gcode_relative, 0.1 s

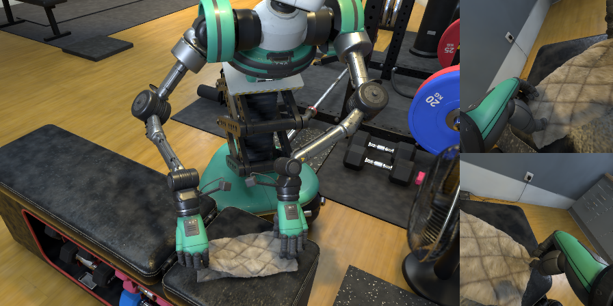R 621 -340 512, 3 6 -100, 100 -4 2, 0, tips 14 38 125, 22 52 126, 3 49 126, -12 47 122, -27 49 109. L 595 -119 493, -8 -7 -99, -100 4 8, 52, tips 15 -13 124, 21 -80 125, 4 -80 125, -13 -81 121, -28 -83 109. Camera 1169 -402 1268, -78 19 -59, 23 97 1

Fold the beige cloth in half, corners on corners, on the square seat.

T2 G91 G1 X-0.1 Y0.0 Z-2.2 A0.0 B0.0 C0.0 S51.6
